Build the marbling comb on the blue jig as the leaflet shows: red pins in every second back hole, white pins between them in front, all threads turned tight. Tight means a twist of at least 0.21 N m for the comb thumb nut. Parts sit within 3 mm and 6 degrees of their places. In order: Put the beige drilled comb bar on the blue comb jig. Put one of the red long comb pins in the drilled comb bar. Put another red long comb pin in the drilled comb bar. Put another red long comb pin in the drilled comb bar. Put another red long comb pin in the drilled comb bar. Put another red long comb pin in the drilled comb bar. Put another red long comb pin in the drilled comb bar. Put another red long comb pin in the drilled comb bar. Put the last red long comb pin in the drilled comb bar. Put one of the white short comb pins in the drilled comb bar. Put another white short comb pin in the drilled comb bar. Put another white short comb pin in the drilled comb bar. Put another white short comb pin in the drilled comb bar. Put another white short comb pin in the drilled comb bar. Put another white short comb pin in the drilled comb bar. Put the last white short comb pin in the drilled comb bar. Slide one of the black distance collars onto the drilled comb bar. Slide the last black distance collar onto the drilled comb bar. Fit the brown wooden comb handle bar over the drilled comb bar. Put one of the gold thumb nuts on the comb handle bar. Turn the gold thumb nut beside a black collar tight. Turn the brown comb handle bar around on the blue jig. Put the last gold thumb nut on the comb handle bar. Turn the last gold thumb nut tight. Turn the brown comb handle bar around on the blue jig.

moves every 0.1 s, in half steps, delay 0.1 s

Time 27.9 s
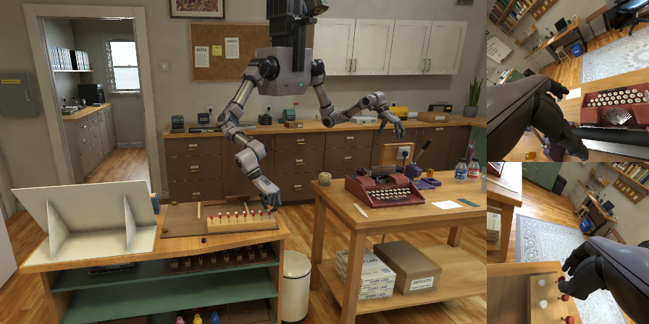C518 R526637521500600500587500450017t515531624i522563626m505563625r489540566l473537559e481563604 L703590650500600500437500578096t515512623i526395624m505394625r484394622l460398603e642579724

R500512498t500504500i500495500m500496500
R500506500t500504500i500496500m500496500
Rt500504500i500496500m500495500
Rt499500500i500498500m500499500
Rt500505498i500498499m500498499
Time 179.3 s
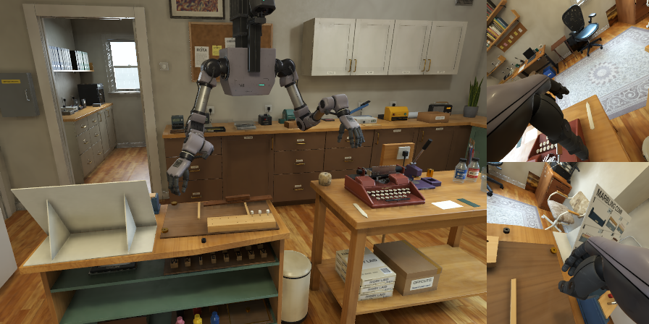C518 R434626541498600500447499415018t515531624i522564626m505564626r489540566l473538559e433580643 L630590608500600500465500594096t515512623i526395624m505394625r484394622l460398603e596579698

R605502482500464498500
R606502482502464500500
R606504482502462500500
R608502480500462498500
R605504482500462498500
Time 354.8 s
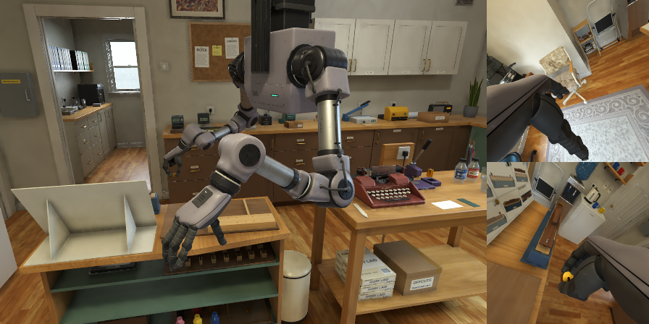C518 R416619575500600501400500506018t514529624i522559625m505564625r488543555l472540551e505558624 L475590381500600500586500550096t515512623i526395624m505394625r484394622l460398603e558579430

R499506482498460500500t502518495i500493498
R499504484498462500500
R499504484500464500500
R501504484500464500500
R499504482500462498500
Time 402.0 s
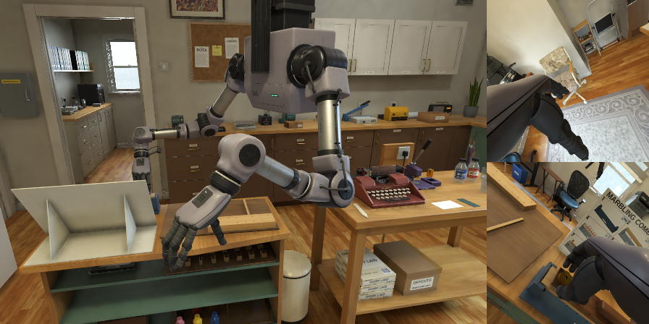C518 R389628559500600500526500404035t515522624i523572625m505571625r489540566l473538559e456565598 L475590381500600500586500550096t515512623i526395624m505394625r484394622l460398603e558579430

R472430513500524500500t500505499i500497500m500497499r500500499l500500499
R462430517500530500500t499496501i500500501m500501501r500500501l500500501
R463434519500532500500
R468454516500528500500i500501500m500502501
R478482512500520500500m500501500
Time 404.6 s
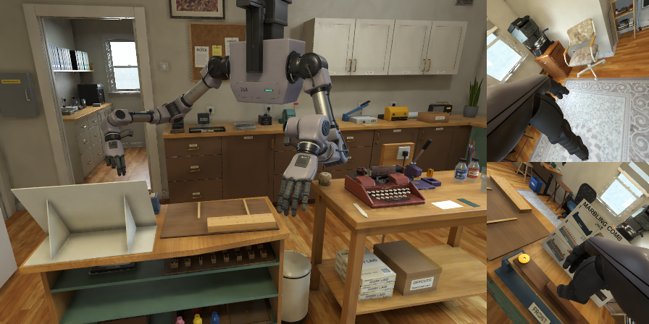C518 R363608555500600500543500410032t515523624i523570625m505570625r489540566l473537560e409554631 L535590438500600500553500585096t515512623i526395624m505394625r484394622l460398603e586578520

hold
hold
hold
hold
hold
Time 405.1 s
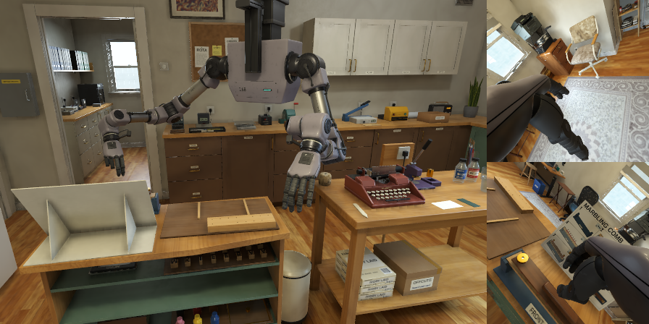C518 R363608554500600500546500411032t515523624i523570625m505570625r489540566l473537560e406554631 L537590442500600500551500586096t515512623i526395624m505394625r484394622l460398603e586579525

hold
R489498498500508500500
R479500497500516500500
R469516497500522500500
R464534494500528500500
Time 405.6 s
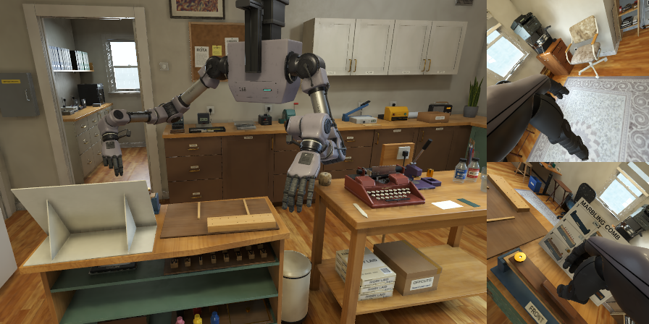C518 R361608554500600500541500409032t515523624i523570625m505570625r489540566l473537560e406554631 L537590442500600500551500586096t515512623i526395624m505394625r484394622l460398603e586579525

R462546492500530500500
R464550494500528502500
R475544496500518502500
R490538500500510502500
R498524500
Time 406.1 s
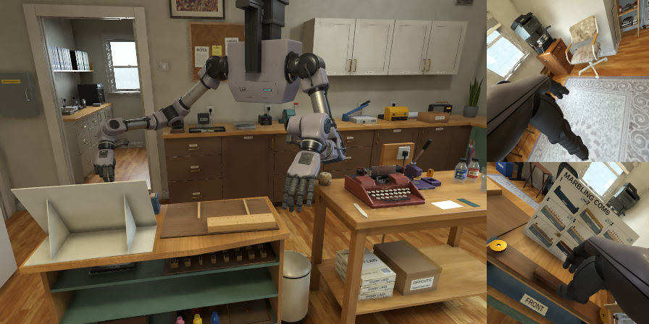C518 R352619553501600500519500402032t515523624i523570625m505570625r489540566l473537560e408558624 L537590442500600500551500586096t515512623i526395624m505394625r484394622l460398603e586579525

R500514500
hold
hold
hold
hold
R500516500
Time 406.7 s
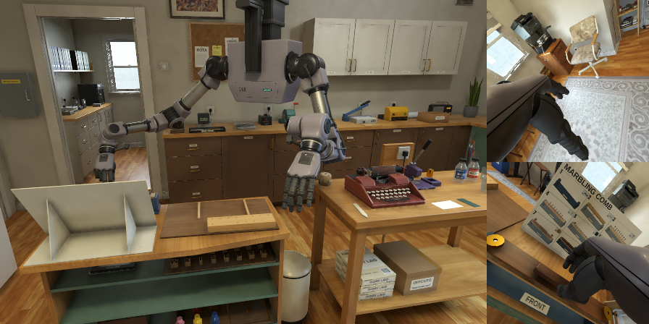C518 R352622553500600500517500401032t515523624i523570625m505570625r489540566l473537560e409559623 L537590442500600500551500586096t515512623i526395624m505394625r484394622l460398603e586579525

R500530498t500501500i500499500m500498500
R502534498t500505500i500496500m500495500
R502528498
R500516500t500504500i500496500m500495500
Rt500504500i500496500m500495500
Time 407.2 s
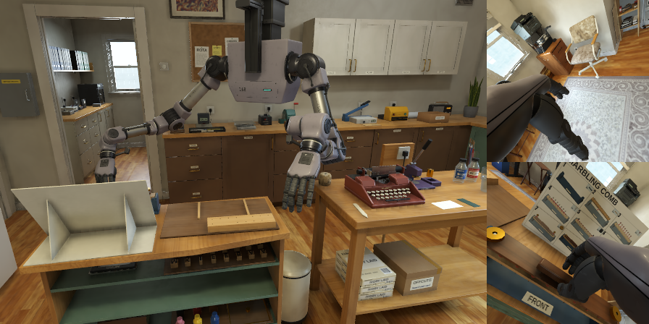C518 R352629552500600500517500401025t515527624i522567625m505566625r489540566l473537560e411561619 L537590442500600500551500586096t515512623i526395624m505394625r484394622l460398603e586579525

R500500500i500496500m500495500
Rt500504500i500496500m500495500
Rt500504500i500496500m500495500
Rt500499500i500496500m500500499
Ri500495500m500501499
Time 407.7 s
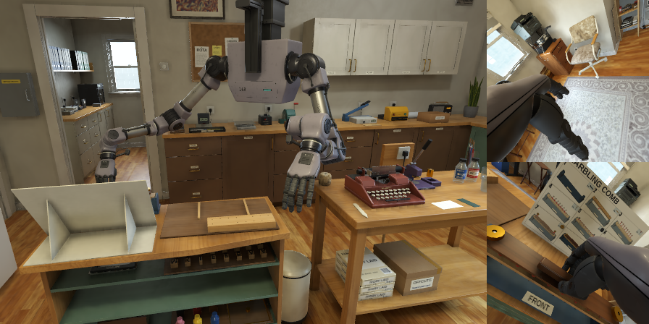C518 R352629552500600500517500401016t515530625i522562625m505561626r489540566l473537560e411561618 L537590442500600500551500586096t515512623i526395624m505394625r484394622l460398603e586579525

Rt501507498i500498499m500496498
Rt502520494i499492497m500490496r500500497l500500498
Rt503530489i499487495m500485494
Rt504532487i499484494m500483493r500500497l500500497
Rr500500497
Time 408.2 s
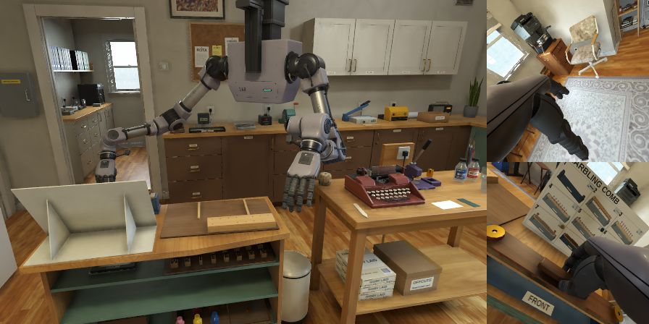C518 R352629552500600500517500401013t514532624i522560625m505560625r489540564l473538558e411561619 L537590442500600500551500586096t515512623i526395624m505394625r484394622l460398603e586579525

R500496500m500484492r500500497l500500498
R498478500500502500500t504531486r500500497l500500498
R498460500500506500500r500500497l500500498
R496464501500520500500
R498482500500530500500r500501497l500501498
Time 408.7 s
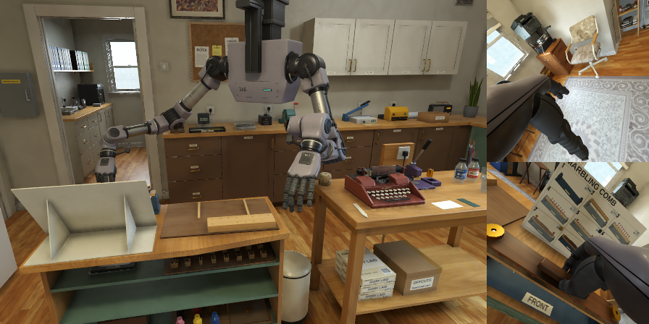C518 R352625553500600500515500401012t514532624i522559625m505560625r489540560l473538555e410561621 L538590442500600500551500586096t515512623i526395624m505394625r484394622l460398603e586579525

R502492500500522500500
hold
Ri499484493m500483491r500501499l500501498
R498498498
hold
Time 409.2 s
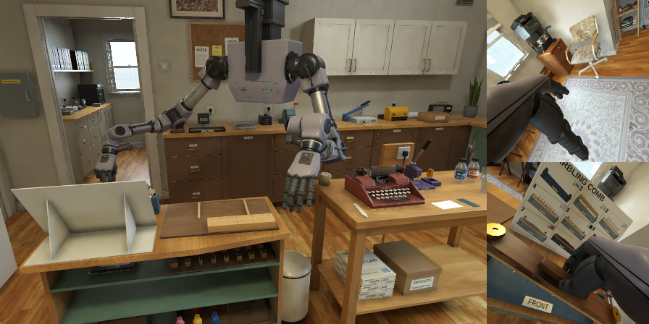C518 R352623553500600500501500400012t514533624i522560625m505560625r488541557l473539553e412561626 L537590442500600500551500586096t515512623i526395624m505394625r484394622l460398603e586579525

hold
R500496500500510500500i499485494r500501499l500501499
R498496500500526500500
R498496500500536500500
R500496500500538500500
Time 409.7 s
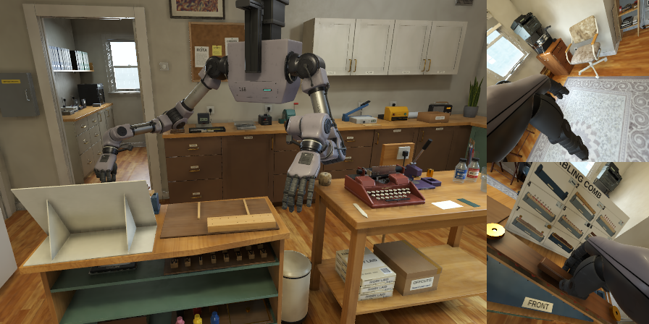C518 R352623553500600500492500400012t514533624i522560625m505560625r488543556l472540551e413561628 L537590442500600500551500586096t515512623i526395624m505394625r484394622l460398603e586579525

R500496500500540500500
R500496500500540500500
R498494500498538500500
R498494500500538502500
R498496500500538502500
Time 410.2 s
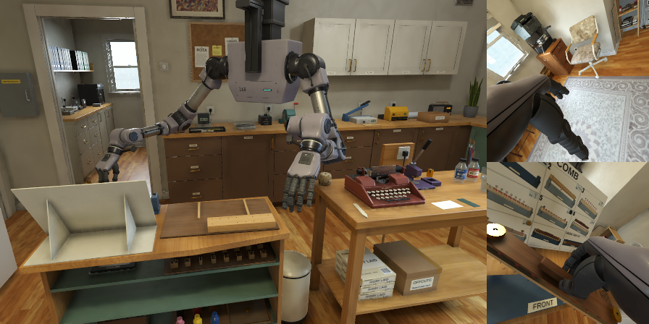C518 R352623553501600500457500410012t514533624i522560625m505560625r488543555l472540551e418565632 L537590442500600500551500586096t515512623i526395624m505394625r484394622l460398603e586579525

R500496500500540500500
R500496500500540500500
R500496498500540500500
R500496498500540500500
R498494498500538500500
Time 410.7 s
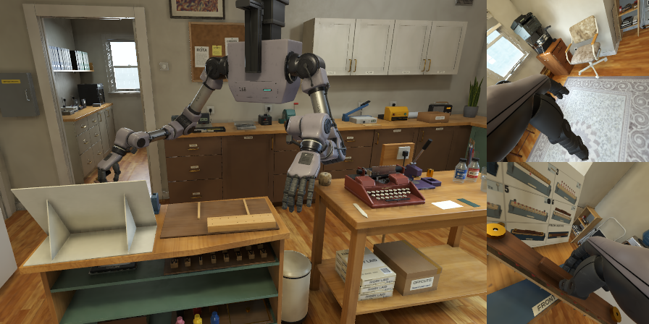C518 R352622553500600500428500431012t514533624i522560625m505560625r488543555l472540551e424570630 L537590442500600500551500586096t515512623i526395624m505394625r484394622l460398603e586579525

R498494500500538502500
R498496500502538502500
R500496500502540500500
R500494498500540500500
R498496500500538500500
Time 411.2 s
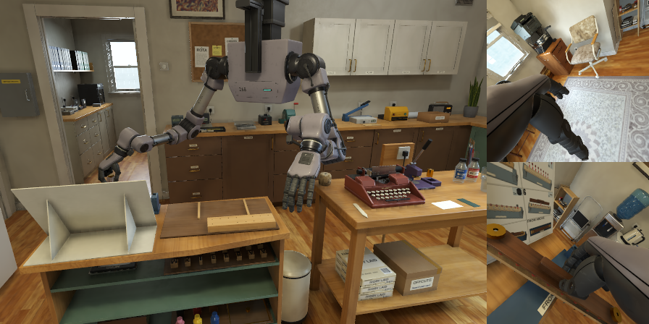C518 R352621553500600500408500461012t514533624i522560625m505560625r488543555l472540551e429574624 L538590442500600500551500586096t515512623i526395624m505394625r484394622l460398603e586579525

R500496500500538500500
R498494500502540500500t505530487m500482490
R500496500502540500500
R500496498500538500500
R498496500500538500500
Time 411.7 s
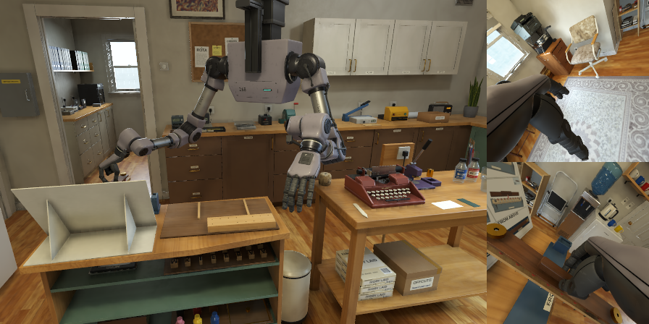C518 R352621553500600500400500496012t515533624i522560625m505559625r488543555l472540551e432577614 L537590442500600500551500586096t515512623i526395624m505394625r484394622l460398603e586579525

R498494500502538500500
R498494498502538500500
R500496498500540500500
R500496500500540500500
R498494500500538500500
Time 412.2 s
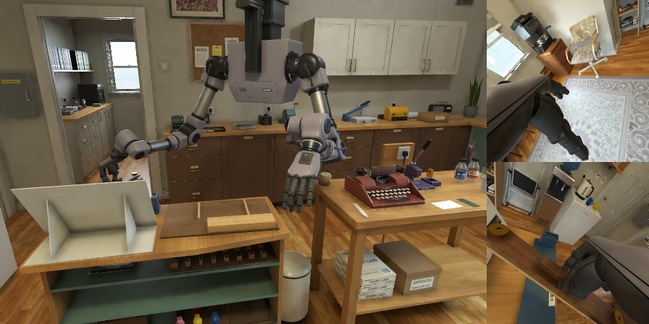C518 R351620553500600500405500532012t515532624i522560625m505559625r488543555l472540551e433577604 L537590442500600500551500586096t515512623i526395624m505394625r484394622l460398603e586579525

R498494500502538500500
R498494500502538500500
R500496498500538500500
R498496500500538500500
R498494500502538500500
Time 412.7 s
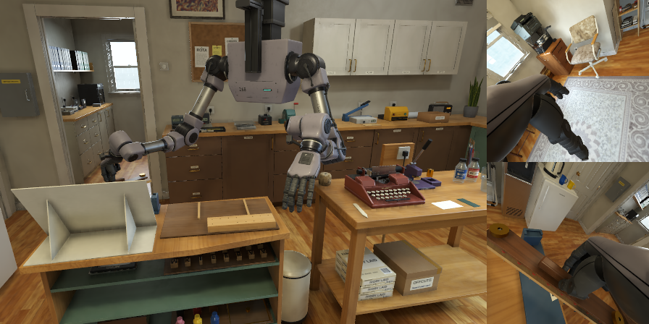C518 R351620553500600499423501564012t516532624i522560625m505559625r488543555l472540551e431574593 L537590442500600500551500586096t515512623i526395624m505394625r484394622l460398603e586579525

R498494500500538500500
R500494498500540500500
R500496500500540500500
R498494498500538500500t502531487
R498494500502538500500
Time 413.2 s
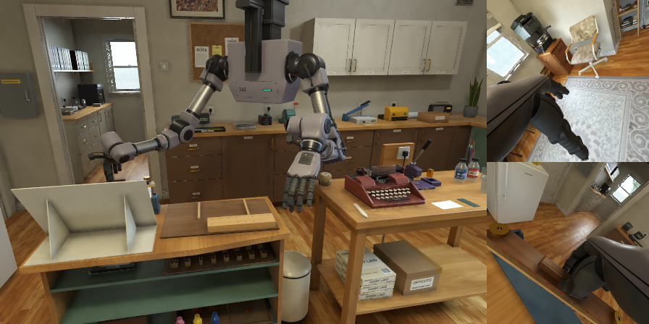C518 R351619553500600499451501587012t516532624i522560625m505559625r488543555l472540551e427569584 L537590442500600500551500586096t515512623i526395624m505394625r484394622l460398603e586579525

R498494500502538500500
R498500500500534500500
R498508500500526500500
R500514500500516498500
R500512498
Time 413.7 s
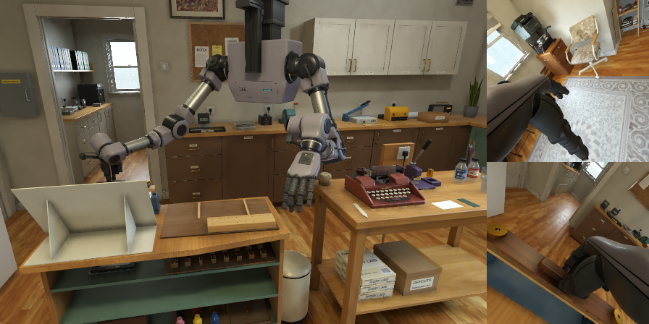C518 R351620553500600500481500598012t514532624i522560625m505559625r488543555l472540551e422562576 L537590442500600500551500586096t515512623i526395624m505394625r484394622l460398603e586579525

R500508500500500500500
R500504500
R498502500
R498502498
hold
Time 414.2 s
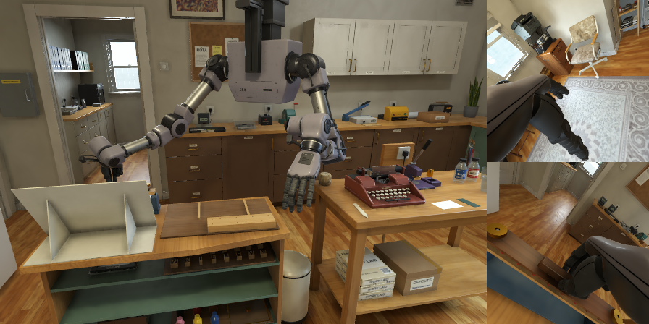C518 R351623553500600500483500599012t514532624i522559625m505559625r488543555l472540551e422561574 L537590442500600500551500586096t515512623i526395624m505394625r484394622l460398603e586579525

R500498500
hold
hold
Ri499486494
hold
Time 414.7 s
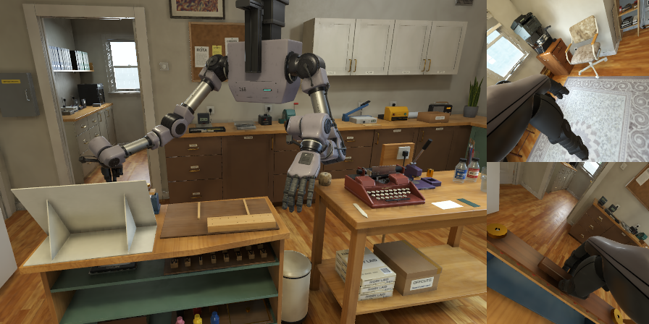C518 R351623553500600500483500598012t514532624i522560625m505559625r488543555l472540551e422561574 L537590442500600500551500586096t515512623i526395624m505394625r484394622l460398603e586579525

hold
R496496501
hold
R498498498
R500498498
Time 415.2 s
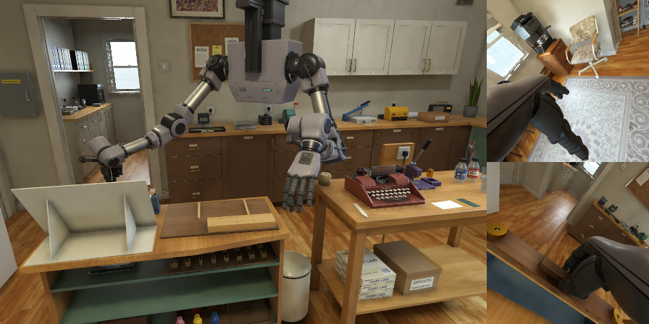C518 R351623553500600500483500598012t514532624i522559625m505559625r488543555l472540551e421560574 L537590442500600500551500586096t515512623i526395624m505394625r484394622l460398603e586579525

hold
hold
hold
R500504500500498500500
R500510498500496498500
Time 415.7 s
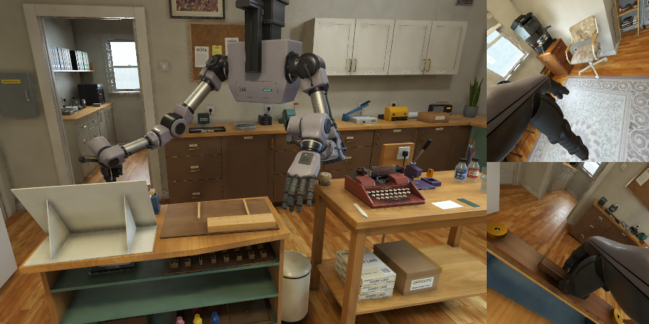C518 R351623553500600500483500598012t514532624i522559625m505559625r488543555l472540551e421560574 L537590442500600500551500586096t515512623i526395624m505394625r484394622l460398603e586579525

R500512498
R498510498500496498500
R498506498i499487495m500482490
hold
hold
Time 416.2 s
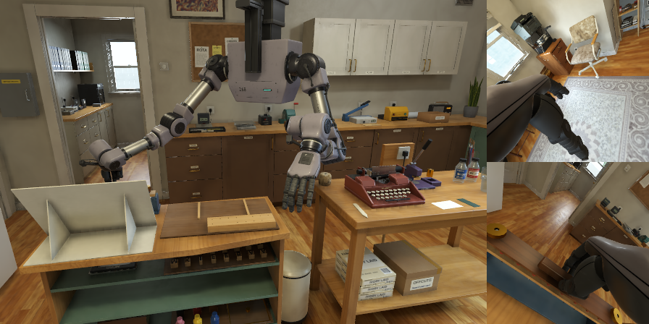C518 R351626553502600500480500598012t514532624i522559625m505559625r488543555l472540551e421559573 L537590442500600500551500586096t515512623i526395624m505394625r484394622l460398603e586579525

hold
hold
hold
hold
hold
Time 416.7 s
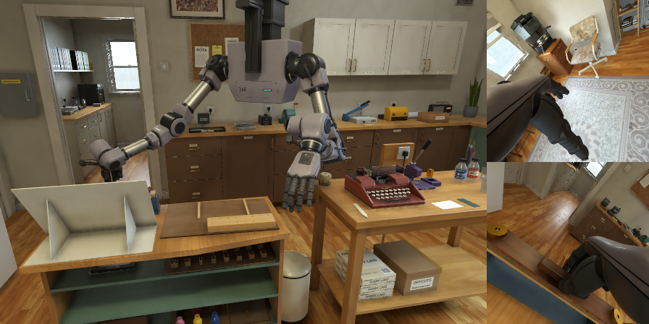C518 R351626553502600500480501598012t514532624i522560625m505559625r488543555l472540551e421559573 L537590442500600500551500586096t515512623i526395624m505394625r484394622l460398603e586579525

R498500498
R498502498
R500504498
R500506500
R500508500
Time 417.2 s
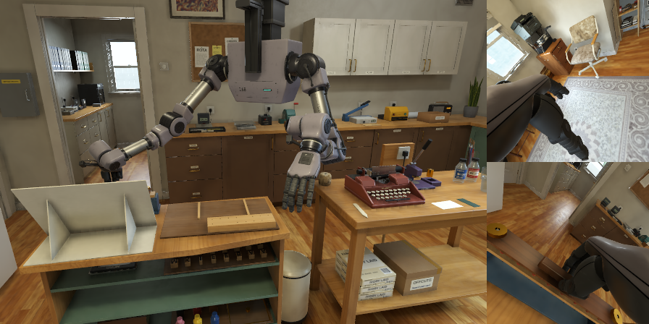C518 R351627553502600500480501598012t514532624i522560625m505559625r488543555l472540551e421559572 L537590442500600500551500586096t515512623i526395624m505394625r484394622l460398603e586579525

R498506500
R500506500
hold
hold
hold
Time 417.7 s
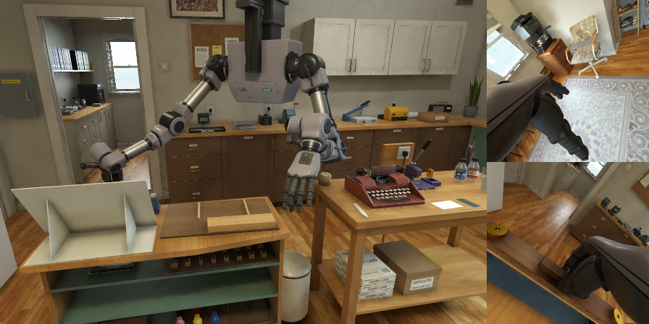C518 R351629553502600500480501598012t514532624i522560625m505559625r488543555l472540551e421558571 L537590442500600500551500586096t515512623i526395624m505394625r484394622l460398603e586579525

R498500500t502523492i499491497m500487493
Rt501507498i500497499m500496498
Rt500499500i500501500m500501500
hold
Ri500501500
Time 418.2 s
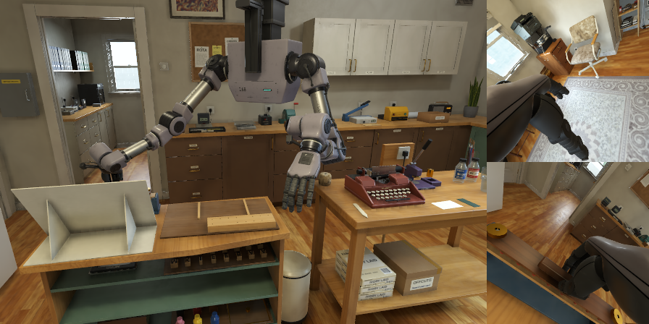C518 R351629553502600500480501598015t515530625i522561625m505560625r488543555l472540551e421558571 L537590442500600500551500586096t515512623i526395624m505394625r484394622l460398603e586579525

Rt500500499i500501500m500501500
Rt500497500i500503500m500503500
Rt500494500i501507500m500508500r500499503l500499503
Rt501491500i501510500m500510500r500497506l501498505
Rt501490500i501511500m500511500r500498508l501498506
Rt500490500i501511500m500511500r500499506l500499505
